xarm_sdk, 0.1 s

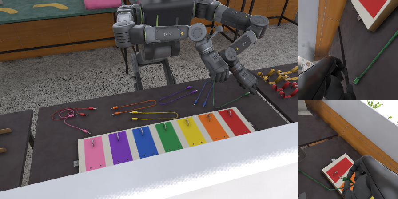R 611 52 180, -6 16 -98, 94 34 0, 0, tips 18 34 107, 19 55 108, 7 44 66, -10 41 60, -21 41 54. L 549 280 31, -16 52 -84, -96 -30 0, 13, tips 17 -27 106, 18 -67 108, 6 -43 75, -10 -40 66, -21 -39 60. Base. Camera 1297 -423 748, -74 19 -65, 26 97 -1
right.set_servo_cartesian([611.3, 52.4, 180.1, 179.8, -10.0, 110.2])
right.set_gripper_position(4)
right.move_thumb(18.0, 33.9, 106.6)
right.move_index(18.7, 54.9, 108.0)
right.move_middle(6.5, 43.8, 66.5)
right.move_ring(-9.7, 41.0, 59.5)
right.move_little(-21.3, 40.5, 54.1)
left.set_servo_cartesian([548.5, 280.1, 31.4, -179.7, 32.8, -72.6])
left.set_gripper_position(117)
left.move_thumb(16.8, -27.1, 106.0)
left.move_index(17.5, -67.2, 107.9)
left.move_middle(6.4, -43.5, 74.5)
left.move_ring(-10.0, -39.9, 66.0)
left.move_little(-20.9, -38.9, 59.9)
base.move(0.0, 0.0, 0.0)

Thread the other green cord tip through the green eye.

right.set_servo_cartesian([611.3, 52.3, 180.0, 179.8, -10.0, 110.2])
right.move_thumb(17.7, 36.2, 105.1)
right.move_index(19.1, 51.0, 105.5)
right.move_middle(6.5, 43.8, 67.0)
right.move_ring(-9.8, 41.2, 59.2)
right.move_little(-20.9, 40.5, 54.1)
left.set_servo_cartesian([548.4, 280.2, 31.4, -179.7, 32.8, -72.6])
left.set_gripper_position(116)
left.move_thumb(16.7, -27.1, 106.0)
left.move_index(16.8, -66.9, 107.2)
left.move_middle(6.4, -43.5, 75.0)
left.move_ring(-10.2, -40.0, 66.2)
left.move_little(-21.4, -39.7, 59.5)
base.move(0.0, 0.1, 0.0)
